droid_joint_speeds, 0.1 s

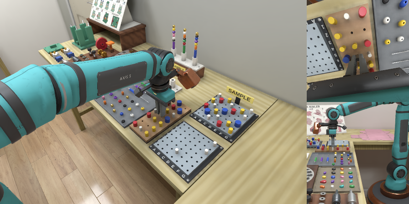R joints -18 -5 112 0 73 13, 572 166 27, 0 0 -100, -8 100 0, 10. Camera 232 -296 565, 42 64 -65, 80 -59 -6

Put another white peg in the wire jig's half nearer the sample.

[0.09, -0.03, -0.10, 0.00, 0.14, -0.09, 1.00]
